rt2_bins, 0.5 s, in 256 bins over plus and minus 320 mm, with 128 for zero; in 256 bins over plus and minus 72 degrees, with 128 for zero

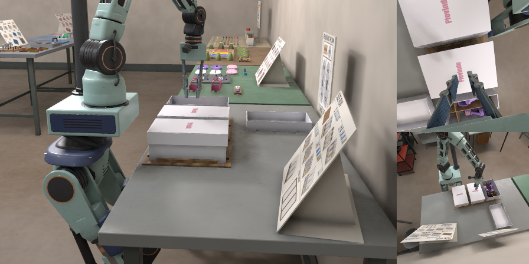R 273 307 175, -2 -4 -100, -100 -7 2, 30. Base. Camera 443 -1363 524, -8 95 -29, 100 9 0

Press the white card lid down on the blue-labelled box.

0 130 128 127 131 127 123 201 128 128 128
